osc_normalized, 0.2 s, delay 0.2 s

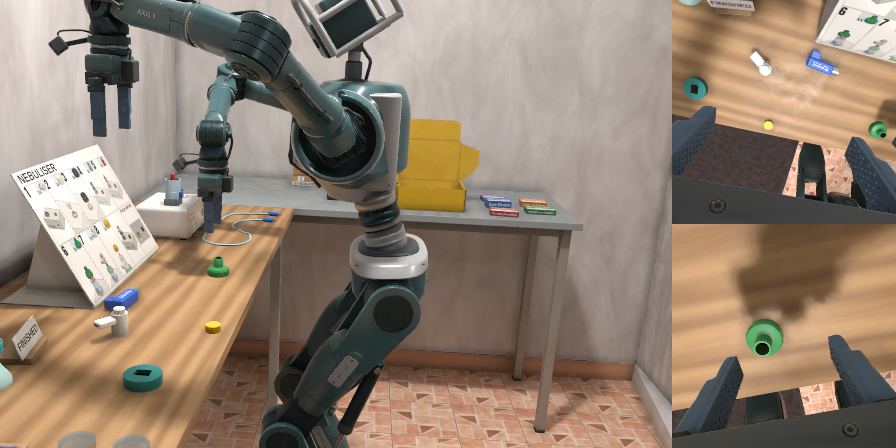R 340 5 115, 0 0 -100, 0 -100 0, 73. L 441 351 375, 0 0 -100, 0 -100 0, 110. Base. Camera 6 1524 522, 3 -97 -25, -100 -4 4

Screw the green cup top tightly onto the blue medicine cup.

[-0.019, 0.031, -0.037, 0.000, 0.000, 0.000, -0.33, 0.000, 0.000, 0.000, 0.000, 0.000, 0.000, -1.00, 0.000, 0.000, 0.000]
